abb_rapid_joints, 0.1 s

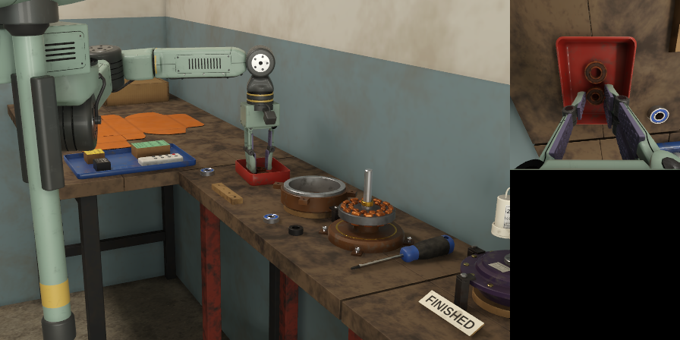R joints -50 97 88 96 83 91 73, 758 20 830, 0 0 -100, -88 48 0, 31. Torso joints 603. Base. Camera -400 -1068 1282, 69 66 -28, 69 -72 0
MoveAbsJ [-50.3,96.8,88.2,95.8,83.2,91.2,72.7], vmax, fine, tool0;
g_MoveTo 30.6;
Set_torso [602.6];
Set_base [0.0,0.0,0.0];

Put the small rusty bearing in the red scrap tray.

MoveAbsJ [-50.3,96.6,88.3,95.9,83.4,91.0,72.7], vmax, fine, tool0;
g_MoveTo 44.7;
